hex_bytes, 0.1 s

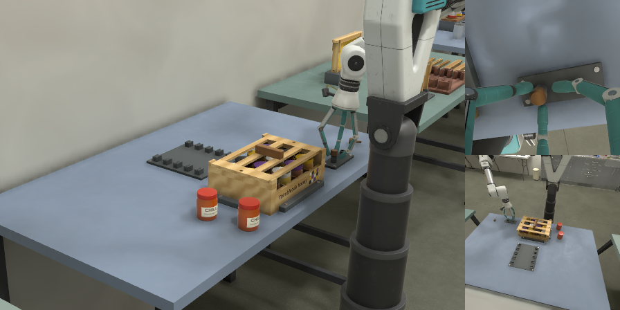R 337 762 1935, -11 99 -2, 97 12 22, 31, tips 0 -22 199, 19 11 199, -19 12 200. Base. Camera 800, 1 37 93, 100 -3 0

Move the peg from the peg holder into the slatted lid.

800800800800800800D1B800800800800800800800800800800800800
